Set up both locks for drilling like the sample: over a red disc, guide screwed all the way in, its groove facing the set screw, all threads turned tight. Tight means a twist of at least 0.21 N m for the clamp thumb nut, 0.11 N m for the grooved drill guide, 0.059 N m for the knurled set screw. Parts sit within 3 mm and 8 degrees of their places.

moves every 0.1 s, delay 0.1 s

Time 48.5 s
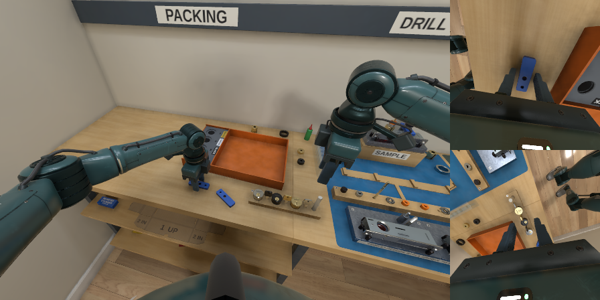C542 R554587324500600501458500409038e614550283 L472638357500600500529500596038e420570304 E500541

L500500500500500500475
hold
hold
hold
L500497500
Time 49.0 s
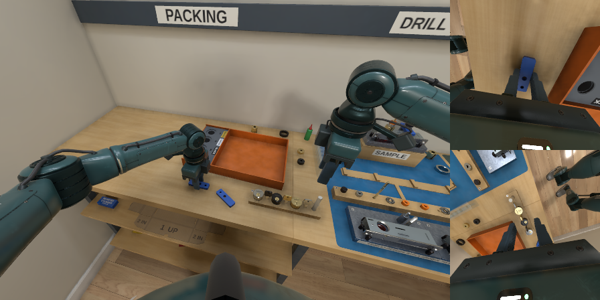C542 R554587324500600501458500409038e614550283 L472638357500600500529500596024e420570304 E500541

L500483500500496500500
L499465500500491500500
L496448498500484500500
L491439496500477500500
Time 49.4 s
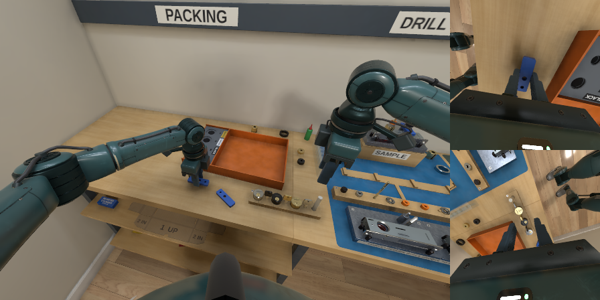C542 R554587324500600501458500409038e614550282 L471632357500600500523500597023e418568305 E500541

L485436494500473500500e479473500
L478439490500471500500e475473497
L468446485500470500500e469479491
L459453481499470500500e462482484
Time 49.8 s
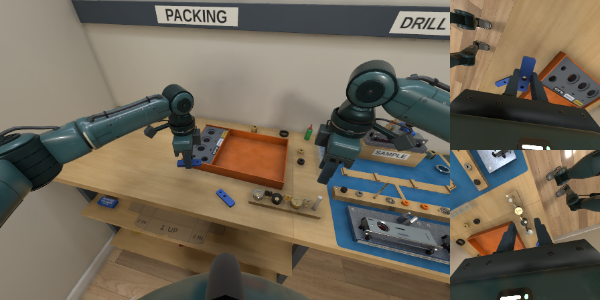C542 R554587324500600501458500409038e614550283 L466606354500600501487499599023e409557304 E500541

L451466477499472500500
L448478475500475500500
L454489478500482500500
L465496484499489500500
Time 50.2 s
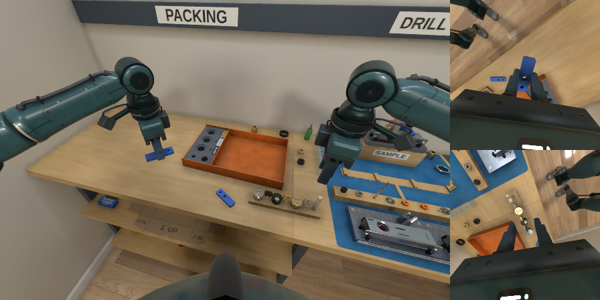C542 R554587324500600501458500409038e614550283 L447591345500600501449499586023e392552295 E500541

L482500491499495500500
hold
hold
hold
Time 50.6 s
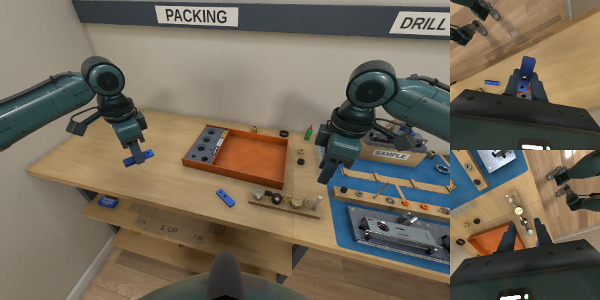C542 R554587324500600501458500409038e614550283 L438590341500600501440500580023e385552289 E500541

R489494503500501500500
R477489507500503500500e485492519
R461492513500504500500e473489530
R449497517500506500500e463490536
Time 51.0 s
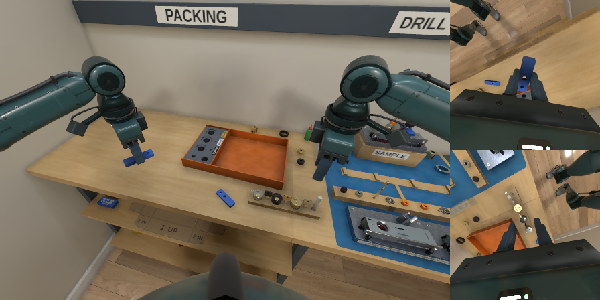C542 R550584326500600501456500410038e611549286 L438590341500600501440499580023e385552289 E500541

R444500518500507500500e458487536
R443500518500507500500e455486533
R443500518500508500500
R443502518500508500500
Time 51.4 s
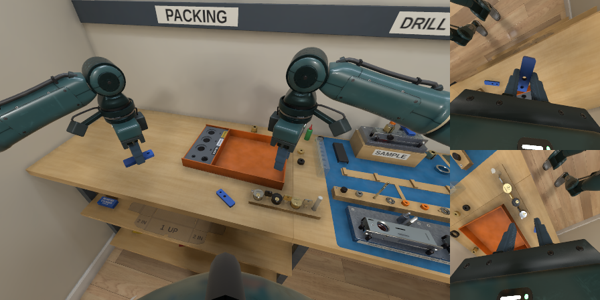C542 R528584333500600500448500415038e594544301 L438590341500600501440499580023e385552289 E500541

R445508518501508500500
R448518517501509500500
R459533513500509501500
R470546509500508501500
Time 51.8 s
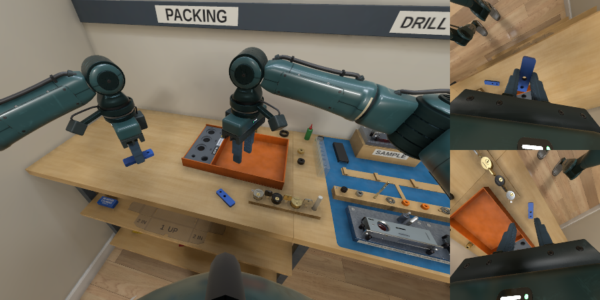C542 R505587340501600500438500422038e572544310 L438590341500600501440499580023e385552289 E500541

R485556505501508500500e486526500
R494559502501507500500
R500559500500506501500
R501557499500506501500
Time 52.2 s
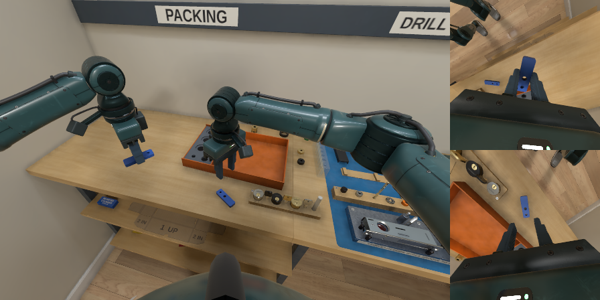C542 R496608343501600500429501429038e564554311 L438590341500600501440500580023e385552289 E500541

R501546499500504500500
R501532500500503500500
R500516500
hold
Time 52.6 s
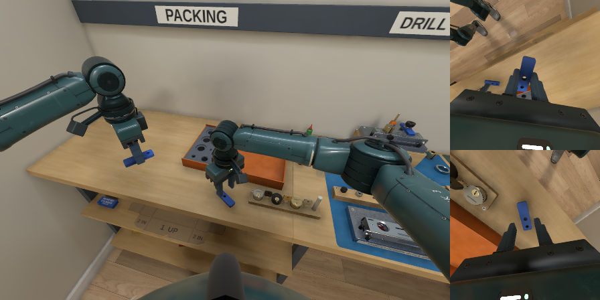C542 R497628343500600499425500434038e563565309 L438590341500600501440500580023e385552289 E500541

R500500500
hold
R501501500
R500509500
R500518500
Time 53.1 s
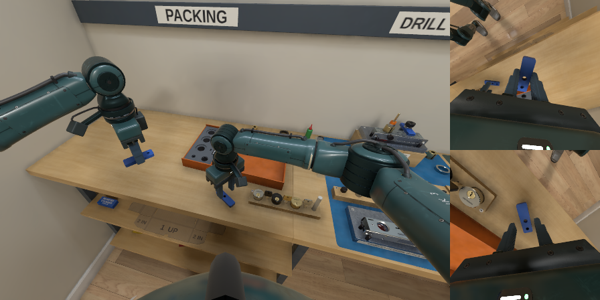C542 R497629343500600500425500434038e563566308 L438590341500600501440500580023e385552289 E500541

R500521500
R500518500
R500511500
hold
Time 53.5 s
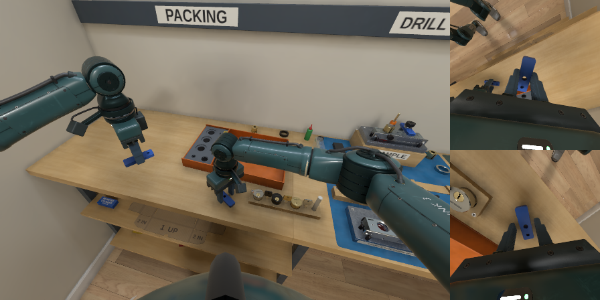C542 R497637343500600499425500434038e561569307 L438590341500600501440500580023e385552289 E500541

hold
hold
R500499500501500500475
hold
hold
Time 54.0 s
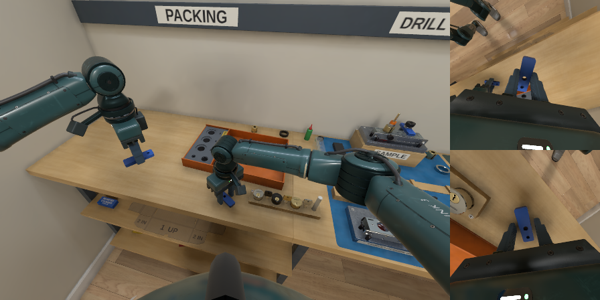C542 R496638343500600500425500434034e561570307 L438590341500600501440500580023e385552289 E500541

hold
hold
hold
R501491500500501500500
R501474500500503500500
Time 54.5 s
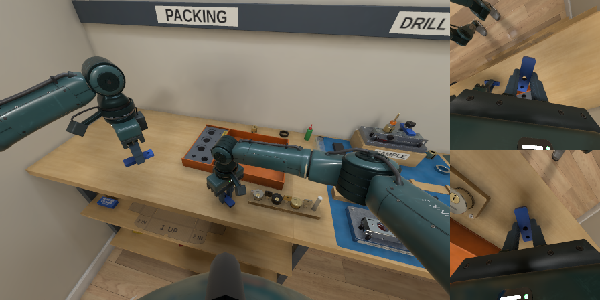C542 R496638343500600500425500434023e561570307 L438590341500600501440500580023e385552289 E500541

R502455500500505500500
R504442499500507500500
R509436498500510500500e513470506
R516436496499511500500e517469504
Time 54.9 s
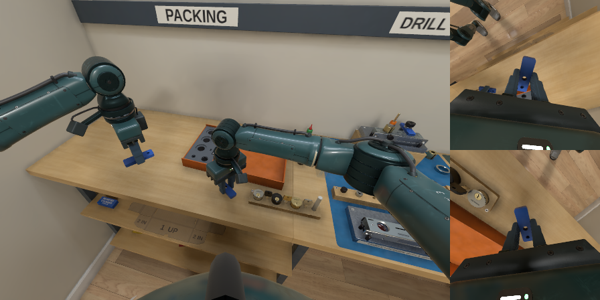C542 R498621342500600501420500440023e565563309 L438590341500600501440500580023e385552289 E500541

R524439494499511500500e524471500
R533445491500511500500e533474495 L500499500
R544455488500511500500
R553467486499510500500
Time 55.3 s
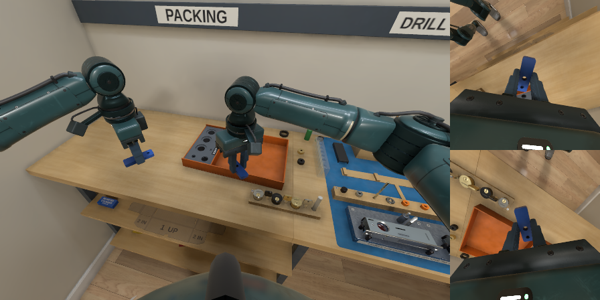C542 R507596340500600501412500453023e575551309 L438590341500600501440500580023e385552289 E500541

R552479486499508500500
R543490488500506500500
R527498492
R512501496499501499500
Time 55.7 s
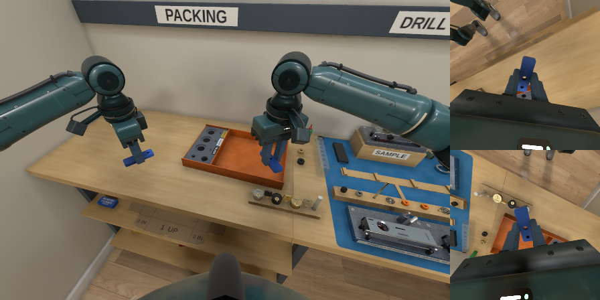C542 R527586334499600501407500464023e593547301 L438590341500600501440500580023e385552289 E500541

R503500499
hold
hold
B500499500
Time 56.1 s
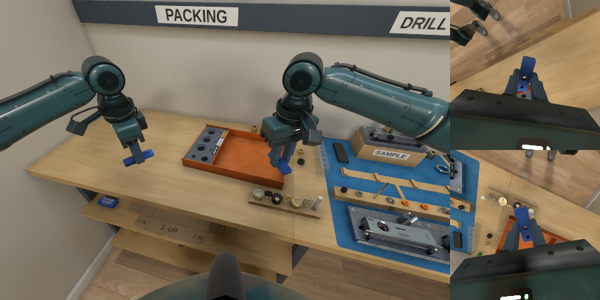C542 R530586333500600500406500465023e596547300 L438590341500600501440500580023e385552289 E500541

B500497499
B500494498
B500491497
B500488497
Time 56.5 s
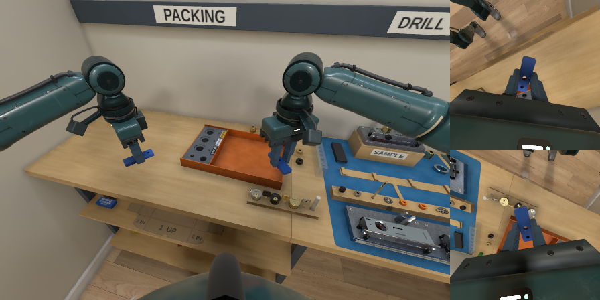C542 R530586334500600500406500465023e595547300 L438590341500600501440500580023e385552289 E500541

B501486496
B501483495
B501480493
B500477493
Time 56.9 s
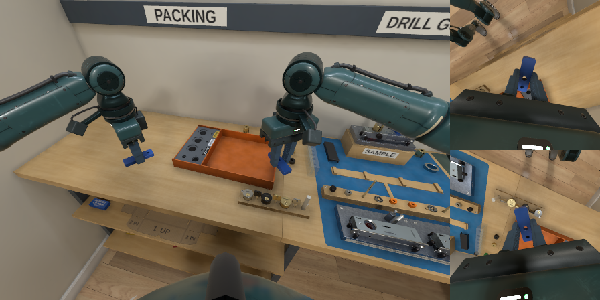C542 R530586333500600500406500465023e594547300 L438590341500600501440500580023e384552289 E500541

R501500500 B500474492
B500472492
B501470491
B501468490
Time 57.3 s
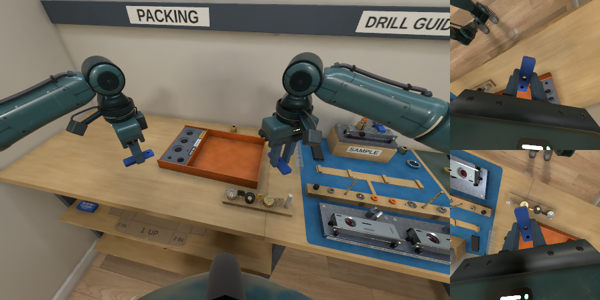C542 R530586334500600500406500465023e594548300 L438590341500600501440500580023e384552289 E500541

B501466489
B501465489
B501463489
B500462488
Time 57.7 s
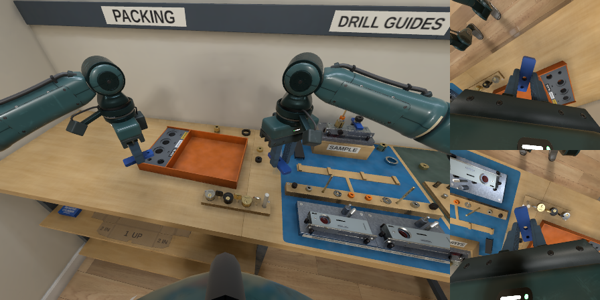C542 R530586334500600500406500465023e593548300 L438590341500600501440499580023e383552289 E500541

B500461488
B501460488
B501459488
B501459487
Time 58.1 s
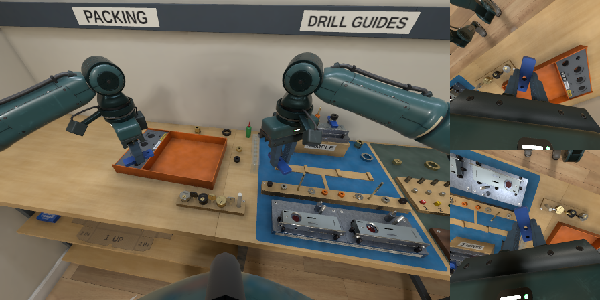C542 R530586334500600500406500465023e593548300 L438590341500600501440499580023e383552289 E500541

B501459487
B501459487
B500459488
B500460488
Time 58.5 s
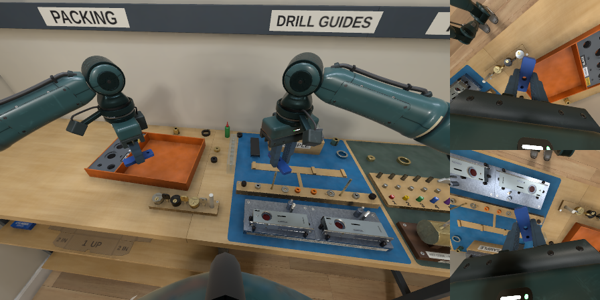C542 R530586334500600500406500465023e593548300 L438590341500600501440500580023e383552289 E500541

B501460488
B501461488
B501462488
B501465489
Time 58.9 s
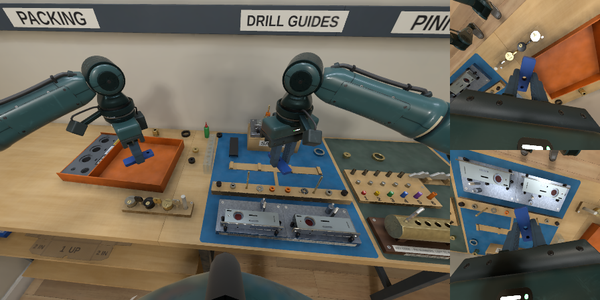C542 R530586334500600500406500465023e593548300 L438590341500600501440500580023e383552289 E500541

B501466490
B500467490
B500469490
B500472491
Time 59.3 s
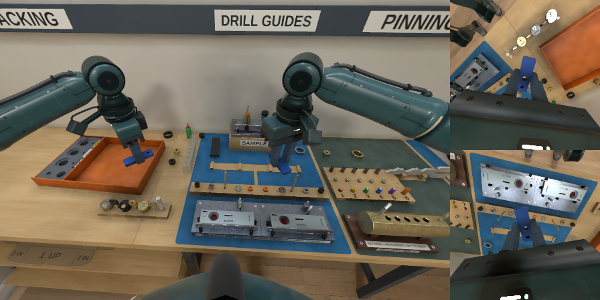C542 R530586334500600500406500465023e593548300 L438590341500600501440500580023e383552289 E500541

B501474492
B501477493
B501479494
B500482494
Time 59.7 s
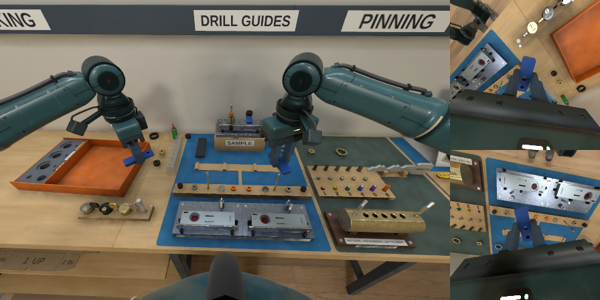C542 R530586334500600500406500465023e594548300 L438590341500600501440499580023e384552289 E500541

B500484495
B500488496
B501490497
B500494498
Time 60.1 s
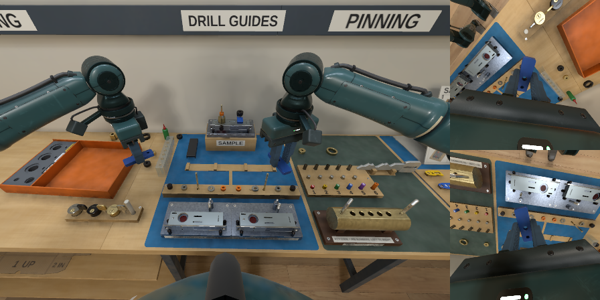C542 R530586334500600500406500465023e595548300 L438590341500600501440499580023e384552289 E500541

B500496499
hold
hold
hold
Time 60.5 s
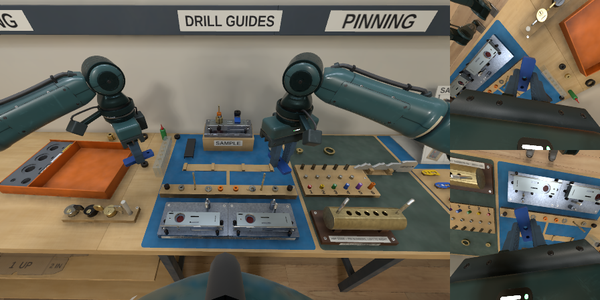C542 R530586334500600500406500465023e595548300 L438590341500600501440499580023e385552289 E500541

R502514492500506500500 L514505494500494500500
R504530484500512500500 L530510488500486500500
R506546479500519500500 L546516483500477500500
R505552479501523501500 L553519481500470499500
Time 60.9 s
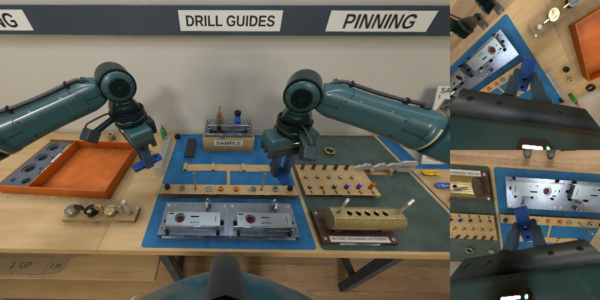C542 R531595330500600500403500476023e598551298 L446593338500600501430499572023e387553291 E500541

R504547483501520501500 L556521479499466499500
R502534490500512500500 L556521479499464499500
R501519496500506500500 L555524479500464499500
R500509499500502500500 L549527481500468499500e535517513
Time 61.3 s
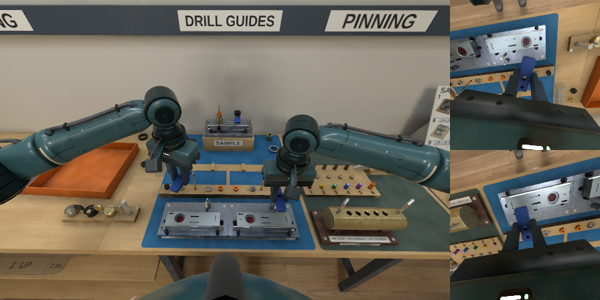C542 R533612324500600501400500500023e601560293 L469602329501600500405501530023e400560299 E500541

L535528486499477499500
L521525492500486499500
L508517497500493500500
L502507499
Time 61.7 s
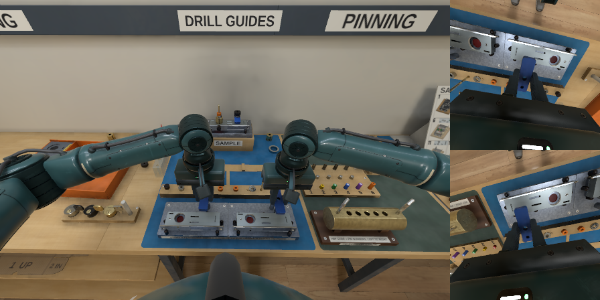C542 R533614324500600501400500501023e602561293 L482613324501600500400501502023e410567302 E500541

L499502500
L499500500
hold
hold
R500505500 L500504500
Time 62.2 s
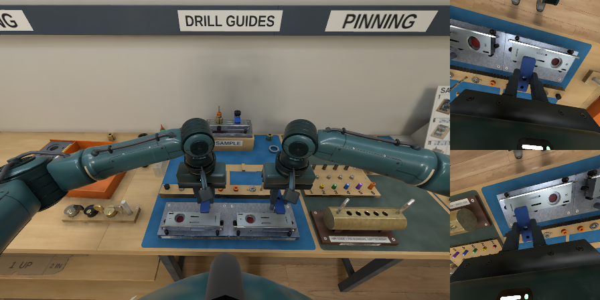C542 R533614324500600501400500501023e602561293 L482614324501600500400501501023e411569302 E500541

R500512500 L500509500
R500515499 L500511500
R501515499 L500510500
R500518500 L500512500
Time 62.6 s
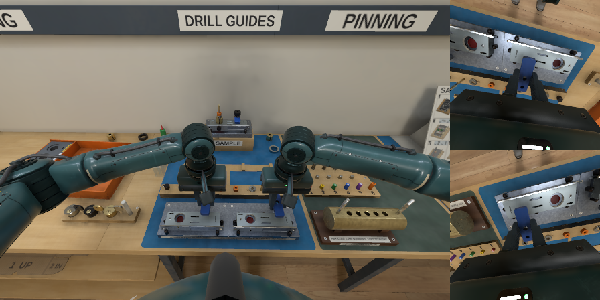C542 R533618324500600501400500501023e601563292 L482617325501600500400501501023e411570301 E500541

R500519500e498504500 L500514500
R500513500 L500515500
R500504500 L500514500
L500509500
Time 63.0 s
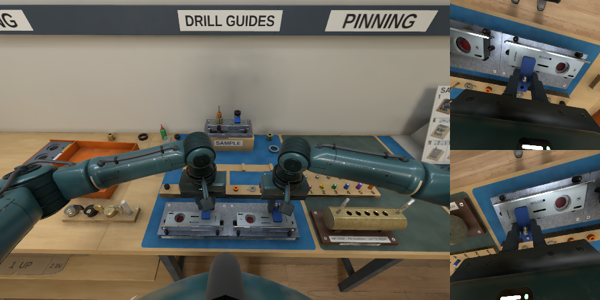C542 R533624324500600501400500501023e601565292 L483623324501600500400501501024e411572300 E500541

L500503500
hold
hold
R500501500500500500515 L500500500500500500515
hold
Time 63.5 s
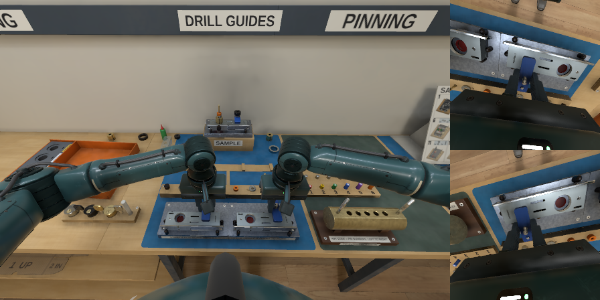C542 R533624324500600501400500501023e601565292 L482625324501600500400501501023e411574300 E500541

hold
hold
R500491500500499500500 L500491500500501500500
R500475500500497500500 L500477500500503500500
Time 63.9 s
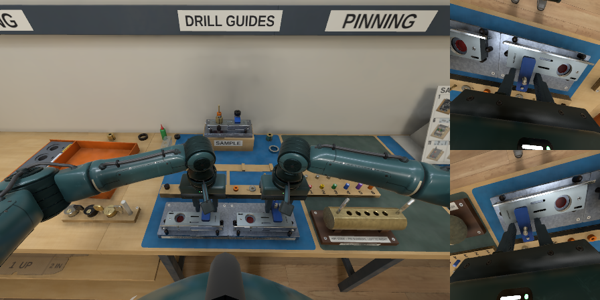C542 R533625324500600501400500501038e601565292 L482625324501600500400501501038e411574300 E500541

R496462506500487500496 L500468506500513500496
R490456515500470500500 L499471516500531500500
R483464524499456499500 L499480526500544500500
R478479531499451499500 L499492530500548500500
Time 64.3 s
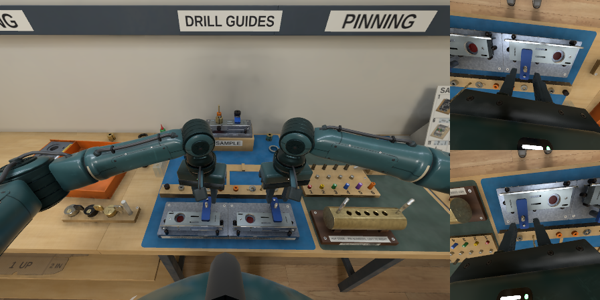C542 R531611326499600501402500480034e599559295 L482614328501600500402501522034e411568303 E500541

R475495534500451500500 L499500531500548500500e510486508
R475505535500450500500 L499504531500549501500e510487507
R478518530500451500500 L500509528501549500500
R482531525500451500500 L500518524501549500500
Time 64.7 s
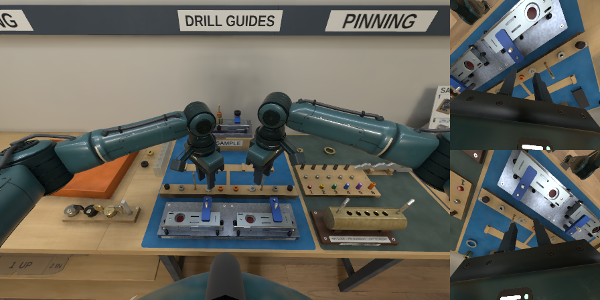C542 R521607340500600500439500421034e587556304 L482613340500600499439501579034e415562306 E500541

R488539517500458500500 L499523518501542500500
R494536509500470501500e488511502 L500525510500531500500
R498527503501482501500 L500519504500519500500
L500509501
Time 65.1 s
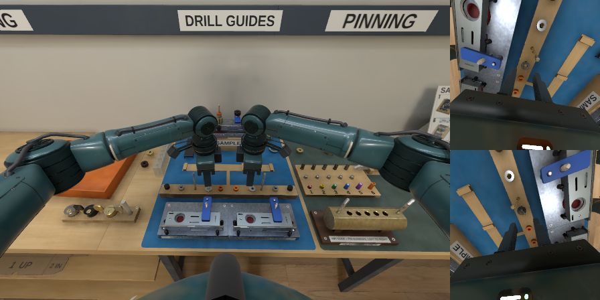C542 R515620347500600499493499400034e578560306 L482621348500600500494500600034e419563306 E500541

R500503499
R500500499500500500500 L500500500
hold
R500500500
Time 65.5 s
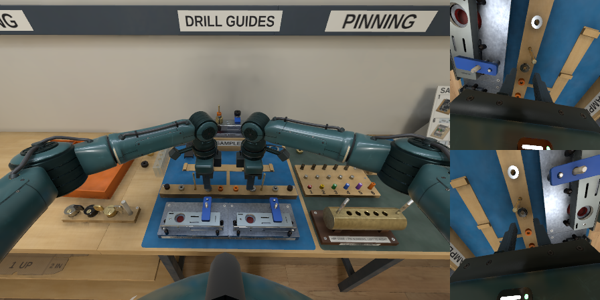C542 R515623348500600500500500400034e578561306 L482624348500600500500500600034e420564306 E500541

R503505501 L500505500
R509514502 L500515500
R512520502 L500522499
R509520501 L500522499
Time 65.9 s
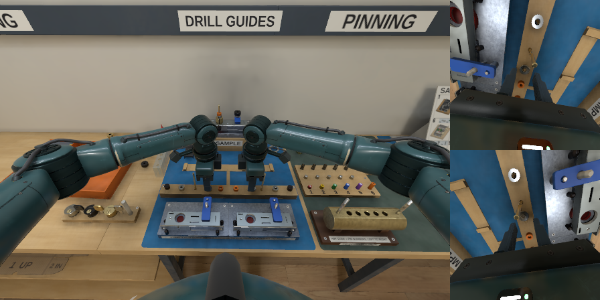C542 R518627348500600500500500400034e578562306 L482628348500600500500500600034e420565306 E500541

R504515500 L500514500501500500500
R501507500 L500507500
R500502500 L500501500
hold
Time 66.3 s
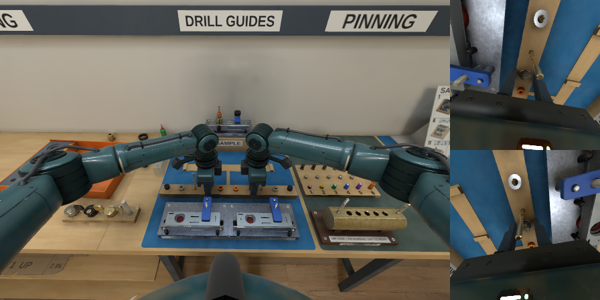C542 R519632348500600500500500400034e579565305 L482633348500600501500499600034e421568305 E500541

hold
R500500500500500500478 L500500500500500500478
hold
hold
hold
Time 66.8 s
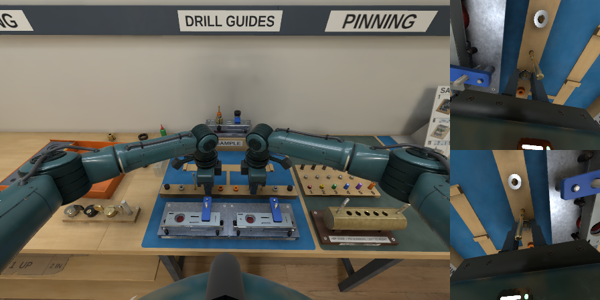C542 R519632348500600500500500400024e579565305 L482633348500600501500499600024e421568305 E500541

hold
hold
R500492500500503500500 L500493500500497500500
R500477500500509500500 L500480500500490500500
R501462498500521500500 L499469499500479500500
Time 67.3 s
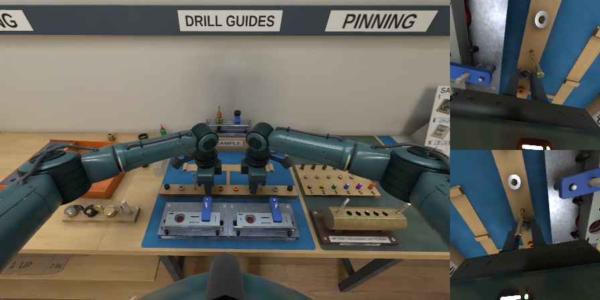C542 R519630348500600500496500400023e579565304 L482631348500600501497499600023e420568305 E500541

R503454495500534500500e510480501 L500465495500466500500e494486503
R506454490500543500500 L500467491500457500500e493488502
R509459485500547500500 L500471487500454500500e492492500
R514470477499548500500 L501477482500453500500
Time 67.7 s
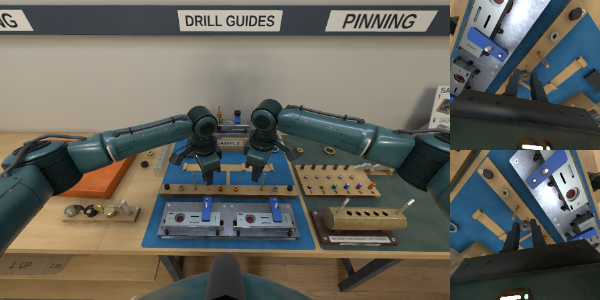C542 R521611345500600501449500414023e584558305 L482617345500600501449499586023e418563306 E500541

R517481470499547500500 L501484476500453500500
R521494464500547500500 L501492471499454499500
R522504462500546499500 L501497468499455499500
R518514467499540500500e525506481 L501502469499461500500
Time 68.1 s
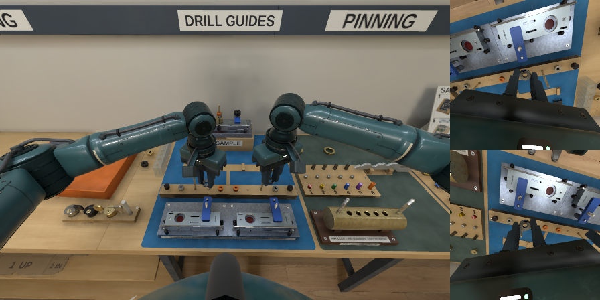C542 R529605332500600501406500465023e594556300 L482611335501600501407500537023e414564305 E500541

R511522480499528500500e514509487 L501506475500471500500
R505521492499516500500e506509493 L501508483500482500500
R501513498 L500507492
R500505500 L500504499
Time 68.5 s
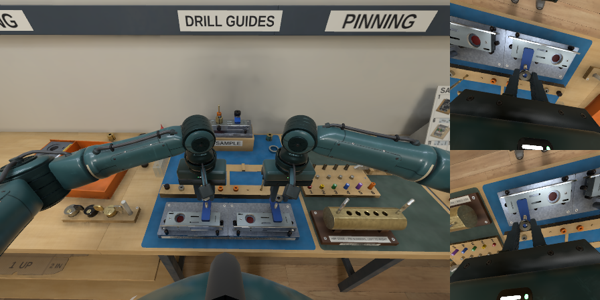C542 R533613325500600500400500500023e601560294 L483613326500600501400500501023e412569302 E500541

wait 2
L500500500
hold
R500503500 L500503500
R499509499 L500509499
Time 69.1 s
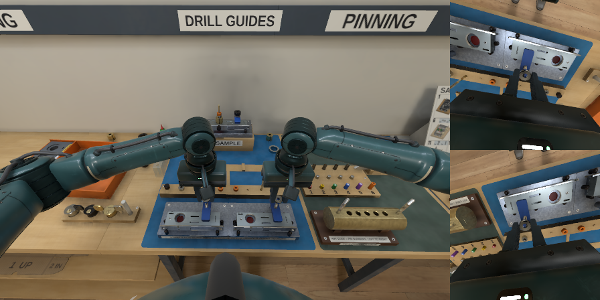C542 R533613325500600500400500500023e601560294 L483614326500600501400500501023e412569302 E500541

R499513499 L499513499
R500513500 L499513499
R500512500 L500512500
R500514500 L500514500e498503498
